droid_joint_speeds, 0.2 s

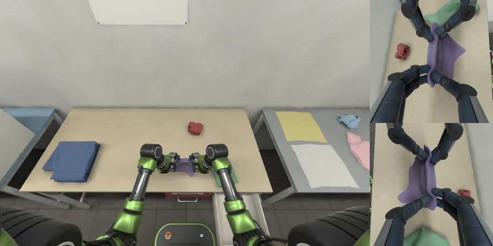R joints -13 -5 106 23 -105 2, 473 -40 950, 49 45 -75, 84 0 54, 1, tips 0 -8 141, 12 9 144, -12 10 144. L joints -12 -5 106 23 -105 0, 473 48 950, 48 -46 -74, -84 1 -55, 1, tips 0 8 141, 12 -10 144, -12 -11 145. Torso joints 762. Base. Head 0 52. Camera 110 2 1761, 62 0 -78, 0 -100 0

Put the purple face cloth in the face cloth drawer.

[-0.01, 0.01, -0.01, 0.00, 0.00, 0.01, 1.00, 0.000, 0.000, 0.000, 0.000, 0.000, 0.000, 0.000, 0.000, 0.000, 0.01, 0.01, -0.01, 0.00, 0.00, -0.01, 1.00, 0.000, 0.000, 0.000, 0.000, 0.000, 0.000, 0.000, 0.000, 0.000, 0.000, -0.112, -0.233, 0.00, 0.00, 0.00]
